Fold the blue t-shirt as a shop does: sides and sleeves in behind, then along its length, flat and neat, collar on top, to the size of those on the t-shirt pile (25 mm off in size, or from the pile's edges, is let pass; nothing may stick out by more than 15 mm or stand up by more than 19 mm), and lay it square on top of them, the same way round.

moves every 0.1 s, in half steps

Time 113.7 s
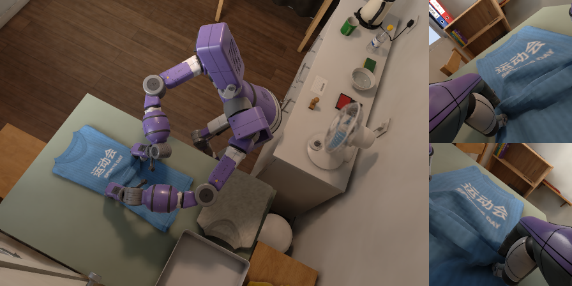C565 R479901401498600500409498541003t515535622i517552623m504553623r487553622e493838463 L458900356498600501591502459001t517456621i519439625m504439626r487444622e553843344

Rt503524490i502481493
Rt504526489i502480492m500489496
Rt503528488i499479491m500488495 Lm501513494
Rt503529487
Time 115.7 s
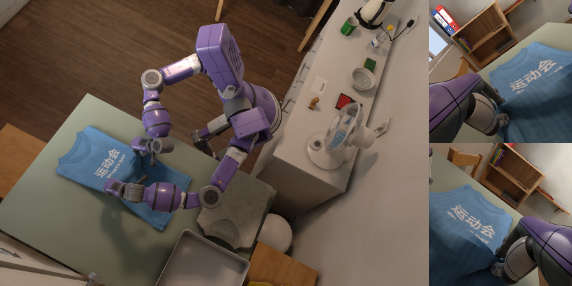C565 R479881401495600502409494541001t517532624i521549625m504548626r487547622e491827462 L459881356495600503591506459001t520456621i525440626m504441626r487446622e556835340

R502448499503500503500 L500448500501500504500
R501450498503500505500e502458494 L502450501
R500454500e502456494 L501452498501500502500r500502500
R500458500501500502500 L500458500
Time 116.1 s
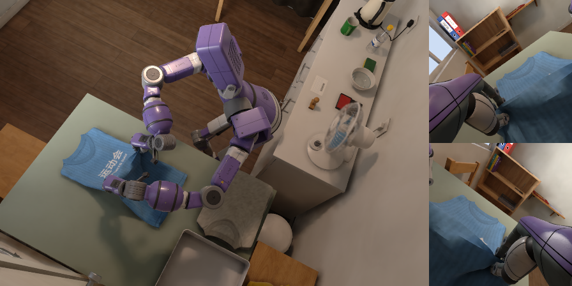C565 R479870401492600504409491541001t517532624i522549625m504548626r487547622e491819462 L459870356492600503591509459001t520456622i526440626m504441626r487447622e557832339

R500460500 L500460500501500502500
R500464500501500502500e503468497 L500464500
R499470502e503468497 L501470498501500502500
R502482501 L500480500
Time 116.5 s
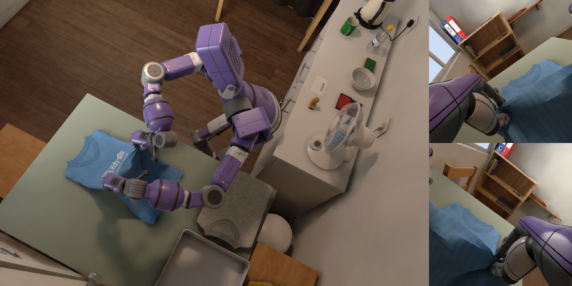C565 R479863401491599505409489541001t517532624i522549625m504548626r487547622e491812461 L459863356491599504590510459001t520456622i526440626m504441626r487447622e557829338

R500492500
R500498500 L500500500
hold
hold
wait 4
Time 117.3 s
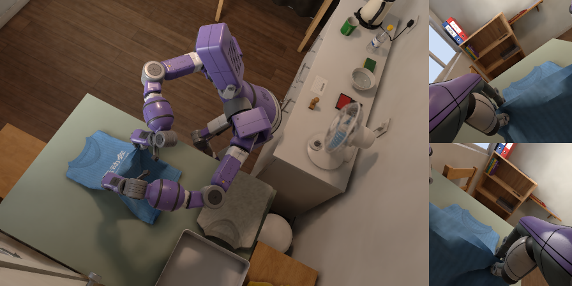C565 R479862401491599505409490541001t517532624i522549625m504548626r487547622e491812461 L459862356490599504590511459001t520456622i526440626m504441626r487447622e557829338

hold
R500488500501500502500 L500488500501500502500
R500476500501500504500e505472497 L502476501501500504500
R502466499502500507500e508460492 L502464499502500507500
R502460499504500509500e513458491 L502460499504500507500
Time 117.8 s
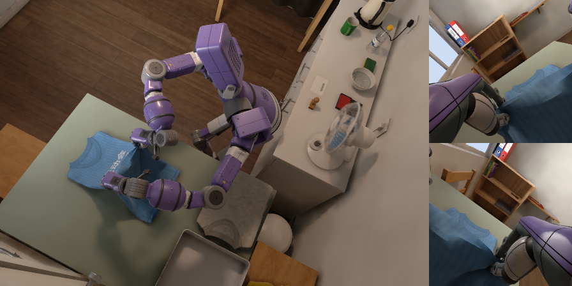C565 R479858401488599506410487541001t517532624i522549625m504548626r487547622e492807461 L459858356488599505590514459000t520456622i526440626m504441626r487447622e558828337

R502454499504500509500e515454491 L501454498504500509500
R500450500504500509500e516450494 L500450500504500509500
R502448501506500510500e520448493 L502448501506500510500
R502444499505500512500e525444492 L502444499505500512500
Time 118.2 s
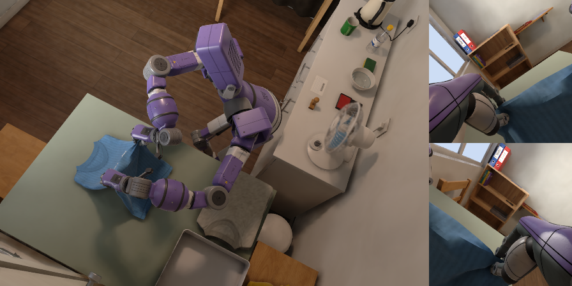C565 R479848401481598509411479540001t517532624i522549625m504548626r487547622e496797459 L459847356481598509589521459000t520456622i526440626m504441626r487447622e559826336

R502442499505500512500e525450490 L502444499505500512500
R502442499506502510500e526452494 L502442501505500512500
R502448501506500510500e526456494 L502448501506500510500
R501448498504500509500e526458496 L501448498506500510500
